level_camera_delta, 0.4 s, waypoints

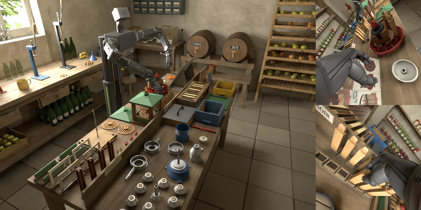R 1 786 1629, 0 100 0, 90 0 -45, 11, tips 13 27 104, 19 51 105, 5 50 105, -8 34 50, -18 34 45. L 91 728 2155, 0 100 0, -3 0 100, 47, tips 12 -9 105, 20 -68 105, 5 -69 106, -8 -34 56, -18 -33 50. Base. Camera 907, -1 47 88, 100 2 0

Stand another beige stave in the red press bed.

R500475505500500500489t502519493i499490497m500491496r500501498l500500499 L500500500499500501501t500500500i500500500r500500500l500500500 B500500500
